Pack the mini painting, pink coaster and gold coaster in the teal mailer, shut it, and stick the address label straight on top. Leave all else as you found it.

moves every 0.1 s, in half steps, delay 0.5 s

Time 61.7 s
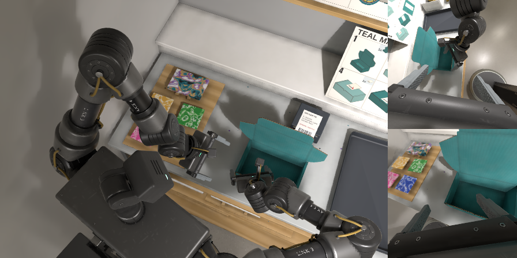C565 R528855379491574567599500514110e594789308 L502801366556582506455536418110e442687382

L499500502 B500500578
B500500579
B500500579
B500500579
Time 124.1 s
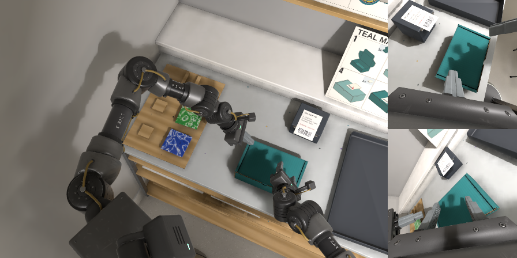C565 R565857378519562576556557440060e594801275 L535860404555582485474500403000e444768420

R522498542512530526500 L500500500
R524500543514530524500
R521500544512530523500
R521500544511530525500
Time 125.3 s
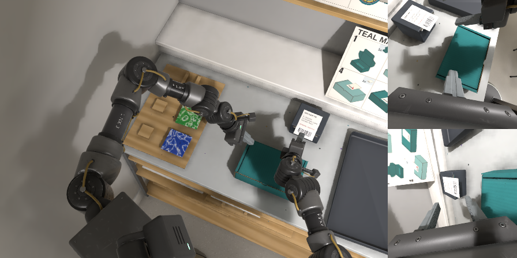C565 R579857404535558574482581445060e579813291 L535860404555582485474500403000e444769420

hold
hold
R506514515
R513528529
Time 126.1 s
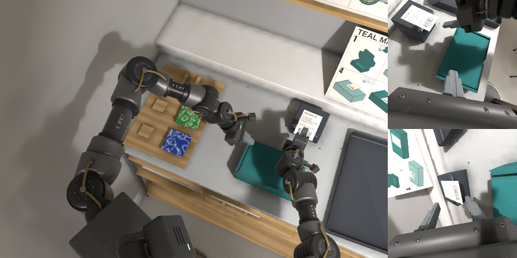C565 R583864412537557573473582449060e572815297 L535860404555582485474500403000e444769420

R507510514
hold
hold
hold
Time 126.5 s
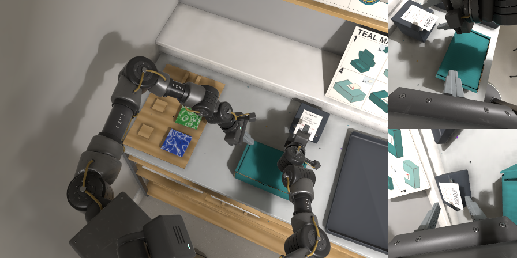C565 R586870419538557573473582449060e562814306 L535860404555582485474500403000e444769420

R500500500
R499500502500500500460
R499500502500500500460
R500500500500500500460
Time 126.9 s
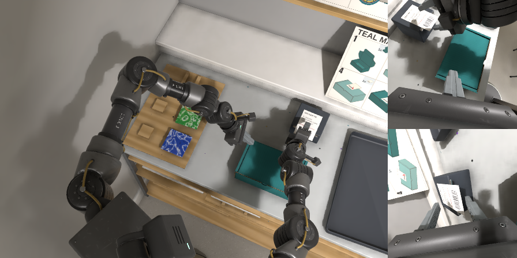C565 R587872421538557573473582449060e558813309 L535860404555582485474500403000e444769420

R500498500500500500460
R505496504501500498472
R503504505500500500500
hold
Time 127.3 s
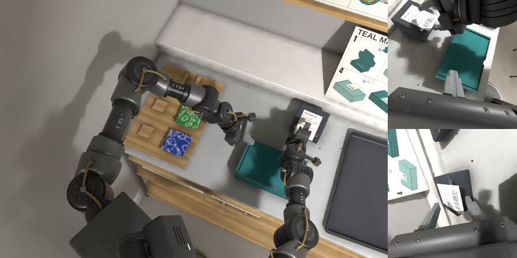C565 R587872421538557573473582449049e558813309 L535860404555582485474500403000e444769420

hold
R498502499
R500490500
R502474504
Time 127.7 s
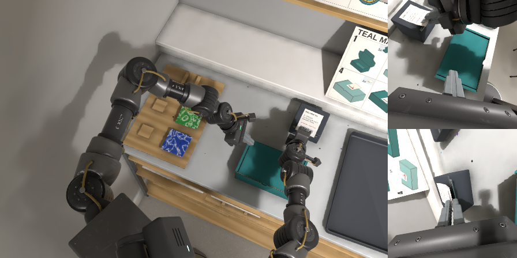C565 R587872421538557573474582449000e558813309 L535860404555582485474500403000e444769420

R505456509
R507444514
R506438515
R504430511
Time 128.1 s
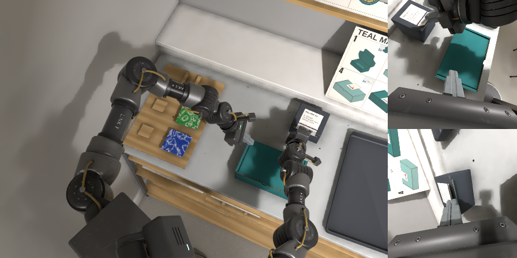C565 R587872421538557573473582450000e559813309 L535860404555582485474500403000e444769420

R486436488500498500500e546476479
R462446461
R443468434500498500500
R430488421500498500500
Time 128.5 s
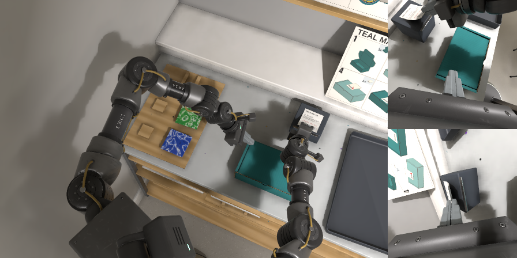C565 R588863423538557572473582449000e562808310 L535860404555582485474500403000e444769420

R427500416500496500500
R424502416
R424504419500496500500
R424506419
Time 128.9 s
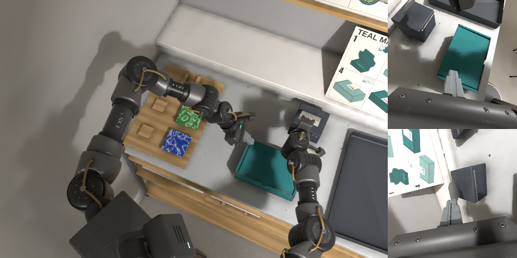C565 R584851419538557573474582449000e572806302 L535860404555582485474500403000e444769420

R431514424
R437524432499498502500
R451530449e508512478
R465530463500498500500e507500488
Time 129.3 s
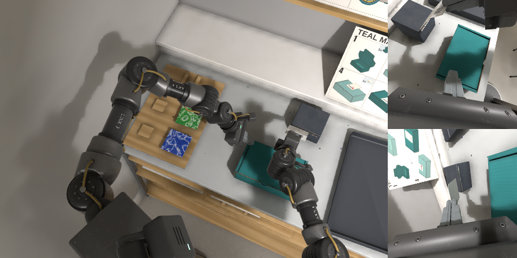C565 R569850403536557574475582449000e578814290 L535860404555582485474500403000e444769420

R483520483e505498494
R494512492e501502496
hold
hold
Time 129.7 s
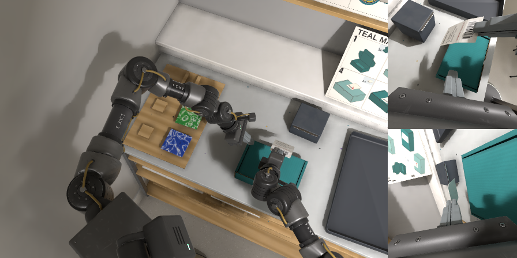C565 R556853388535557574475582448000e579820284 L535860404555582485474500403000e444769420

hold
R497510500
R496520499
R494524495
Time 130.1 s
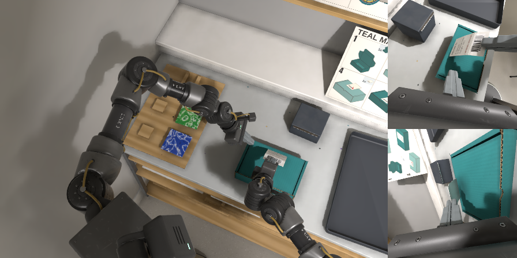C565 R552856385534557575476582448000e580819283 L535860404555582485474500403000e444768420

R493520486
R491522482
R493526481 L504500498
R491530482 L525506492
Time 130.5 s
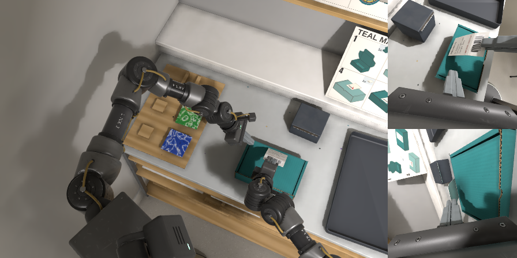C565 R552857385534557575476582448000e580819283 L535860404555582485474500403000e444768420

R493532484 L550512484
R495534488 L577518476
R499532492 L591522472
R498526496 L591532469
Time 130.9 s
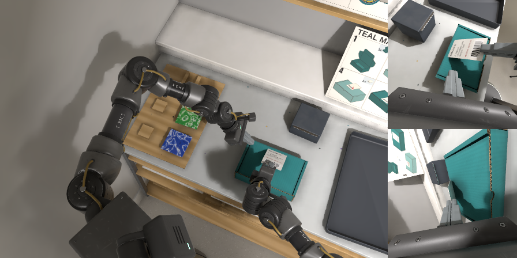C565 R551862383534557575476582448000e581818283 L535860404555582485474500403000e444768420

R498520496 L577540473
R497514497 L547546482
R498510499 L518546491
R497504500 L501536498
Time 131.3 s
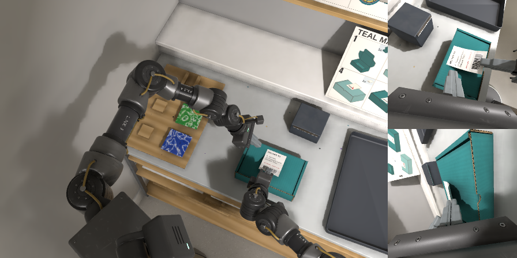C565 R549868379535557574476582448000e582816283 L544862402555582485474500403000e453771417

L498524499
L498516499
L498510499
hold
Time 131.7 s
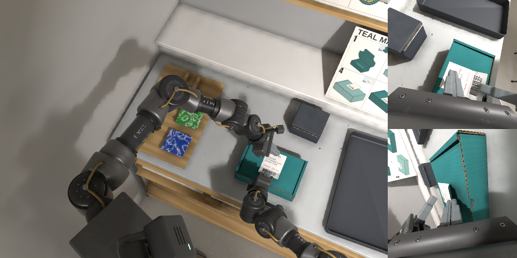C565 R549873379534557575476582448000e581816285 L560871396555582485474500403000e468781409

hold
R500500500500500500514
hold
hold
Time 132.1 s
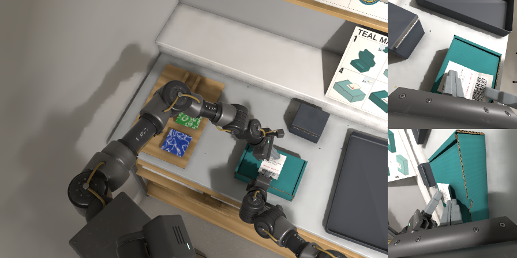C565 R549873379534557574476582448000e581816285 L560875396555582485474500403000e469783408

hold
hold
hold
R498492490
R492480475
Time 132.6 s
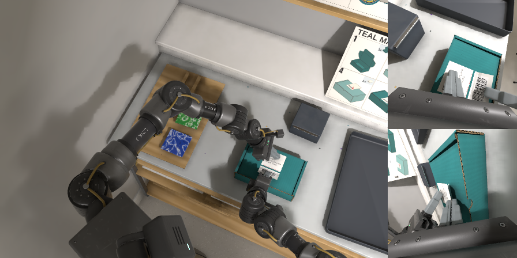C565 R549873379535557574476582448008e581816285 L560875396556582485474500403000e468783408

R502466460496498502500
R526454454492494504500e533512429
R558446455489490504500e534522409 L498502499
R583444463489486504500e531512416 L498490496
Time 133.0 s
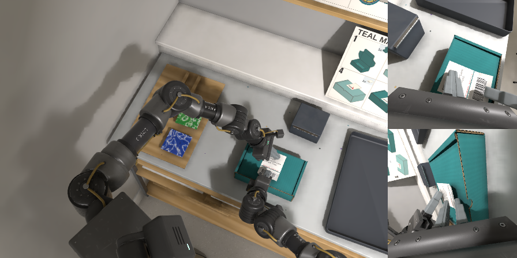C565 R549873378534557574476582448014e581816284 L560875396556582485474500403000e468783408

R603454474486486504500e534484440 L489486478
R610460487485486506500 L479488454e491482508
R612466497483486504500 L474504447e491492505
R608468501485488506500 L484514466
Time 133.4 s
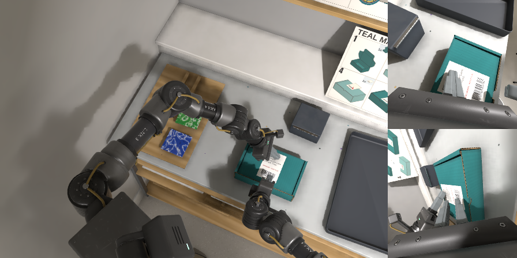C565 R551865370531560573476580445014e585817277 L560875396556582485474500403000e469783408

R594472503488490505500 L495518488
R575478500489492504500 L500514497
R548486501493494502500 L500508500
R523494501
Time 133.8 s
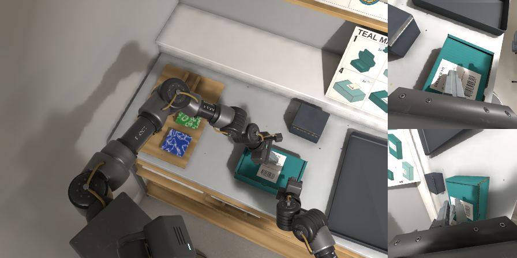C565 R574855366521569569481573434014e594811263 L556874388555582485474500403000e467781410

L498502499
L495492496
L488486480
L480488455
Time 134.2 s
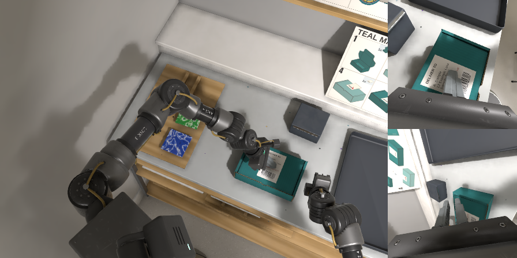C565 R590851366515574565483567428014e598802261 L556876387556582486474500403000e467782409

L475502448
L484512466
L495516488
L500514497
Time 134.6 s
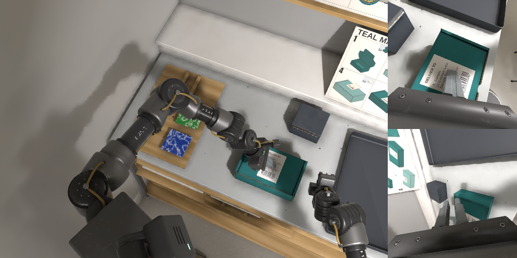C565 R591851366515574565483567428014e598802261 L555874385555582485474500403000e466781410

L500508503
L499508502
L499498502
L499482502
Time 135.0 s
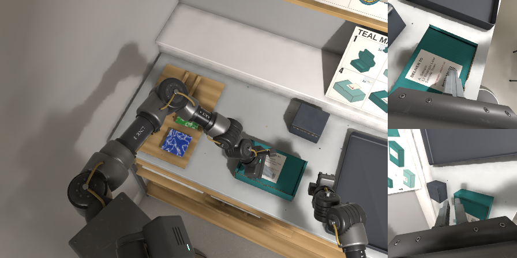C565 R590851366515574565483567428014e598802261 L551876378555582486474500403000e466783410

L500474503
L500482500
hold
hold
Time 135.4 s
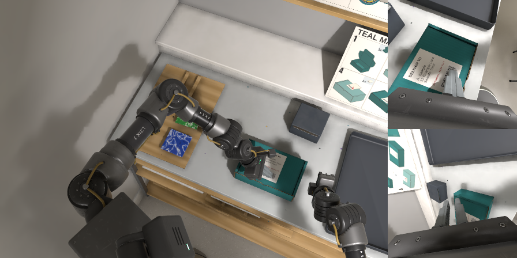C565 R590851366515574565483567428014e598802261 L551876378555582485474500403000e466783410

hold
R500500500500500500540 L493468505498498499540
R500500500500500500540 L482436509500494497540e479450516
R498498499500500500540 L461424519501486496540
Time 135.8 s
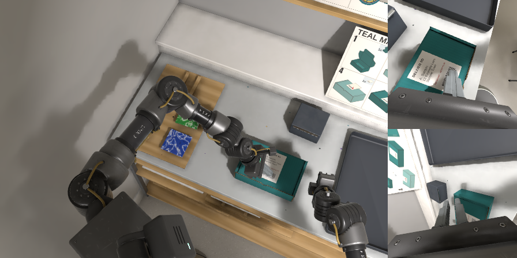C565 R590851366515574565483567428014e598802261 L551873378555582485474500403000e466780410

R498498499500500500540 L437434528499478494540
R497498500500500500540 L424444535498474493540
R499500502500500500540 L420448537498472493540
R499500502500500500540 L422452537499472494540
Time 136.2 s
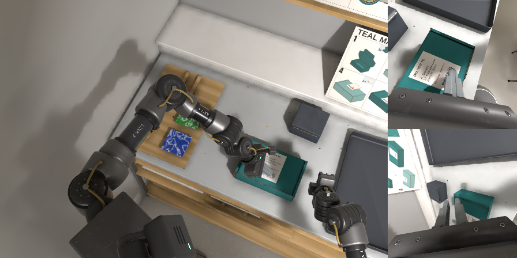C565 R591851366515574565483567428014e598802261 L551869379556582486475500403000e465779411

R500500500500500500533 L429456535499474494540
L444468526501480496530e439476511
R501500498 L459476518500486497500
L478488508
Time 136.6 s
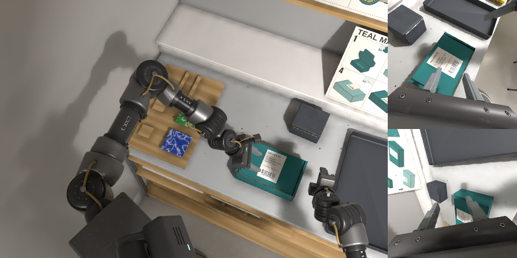C565 R590851366515574565483567428070e598802261 L538855384561579494490500400058e452769418

hold
L500500503500500500500
L502500501
L500500500
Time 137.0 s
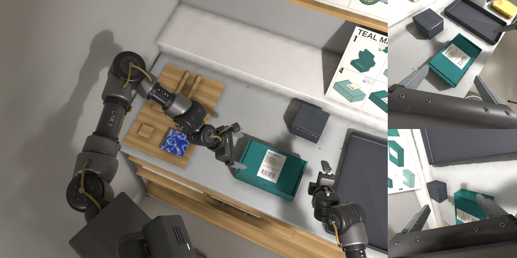C565 R590851366515574565483567428110e599802261 L524847391564577505508500400110e435764422

hold
hold
hold
hold
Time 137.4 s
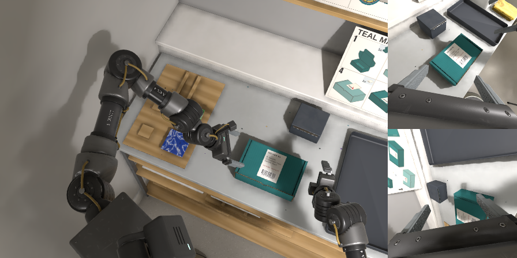C565 R591851366515574565483567428110e599802261 L523846392564576506509500400110e433763422

hold
hold
hold
hold
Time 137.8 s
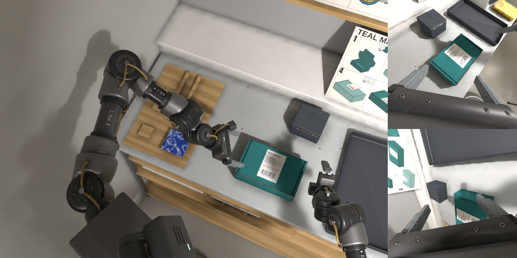C565 R590851366515574565483567428110e599802261 L523846392564576506509500400110e433763422

hold
hold
hold
hold
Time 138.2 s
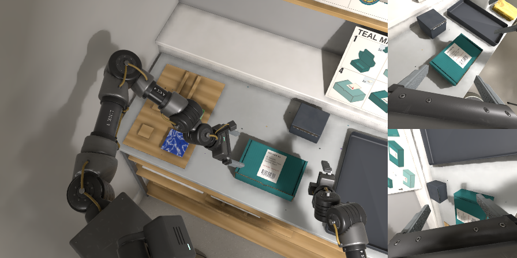C565 R591851366515574565483567428110e599802261 L523846392564577506509500400110e433763422

done
